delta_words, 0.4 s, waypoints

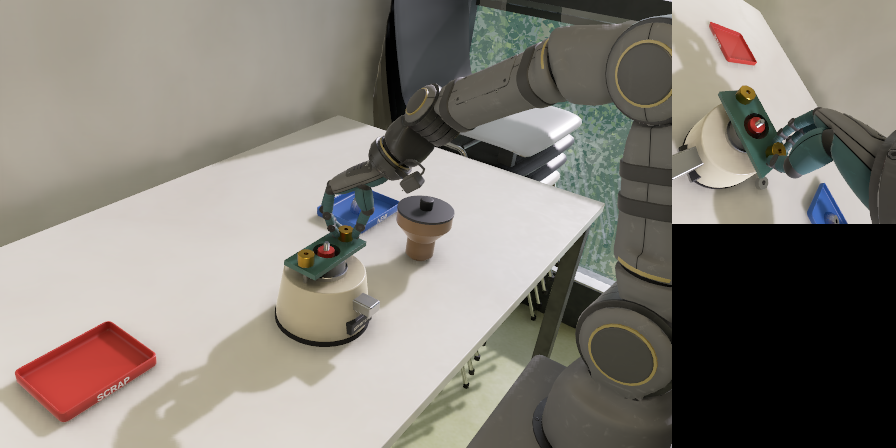R 43 461 783, 1 100 0, -96 1 28, 14, tips 14 25 104, 21 51 105, 4 52 105. Base. Camera 1334, 3 50 87, 100 -6 0

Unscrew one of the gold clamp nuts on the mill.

R left 2 up 1 away 1 ccw 54 tipleft 1 close 13t501528488i497487495m501487494 B500500500
